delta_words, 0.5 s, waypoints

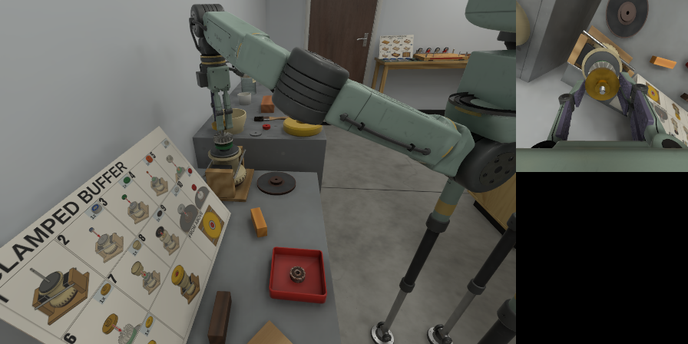R -118 242 690, 0 100 -1, 45 -1 -89, 54. Camera 470, -2 52 85, 100 4 0

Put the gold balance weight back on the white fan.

R down 28 tipaway 0 open 14
